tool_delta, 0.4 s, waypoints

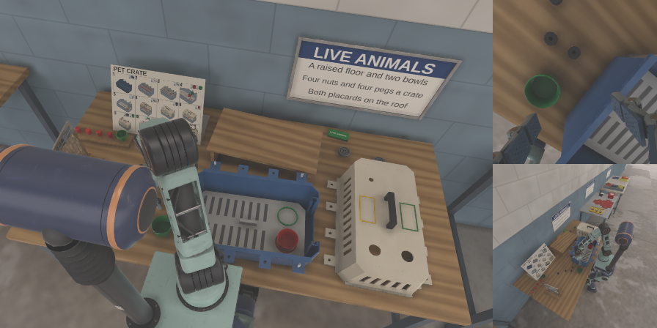R -213 1012 582, 10 99 -5, 71 -3 70, 98. Base. Camera 1192, 4 81 58, 100 -5 0

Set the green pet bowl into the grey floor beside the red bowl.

R520434560498497460500
